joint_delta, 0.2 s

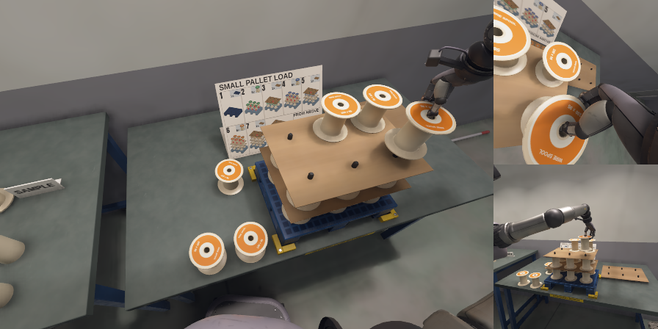R joints 122 59 66 70 -87 -84 25, 540 -378 400, -32 6 -95, 90 -29 -32, 19, tips 12 14 105, 18 48 106, 3 44 104, -10 41 102. Torso joints 835. Base. Camera 122 3 756, 57 4 -82, 7 -100 0

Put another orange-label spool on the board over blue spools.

R498500499500500502500485t500516497i500494498m501494497r500500500 B500500500
